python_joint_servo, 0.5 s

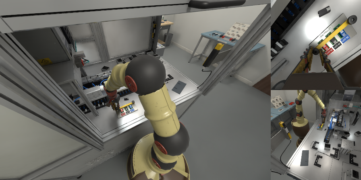R joints -15 9 19 111 1 41 55, 495 128 73, -1 0 -100, -64 -76 1, 26. Torso joints 168. Base. Camera 45 159 797, 59 -29 -75, -44 -90 0
arm.servo_j([-0.261, 0.163, 0.332, 1.933, 0.010, 0.721, 0.954])
arm.gripper.move(0.026)
torso.move(0.168)
base.move(0.000, 0.000, 0.000)

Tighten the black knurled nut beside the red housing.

arm.servo_j([-0.264, 0.153, 0.347, 1.928, -0.006, 0.715, 2.101])
arm.gripper.move(0.000)
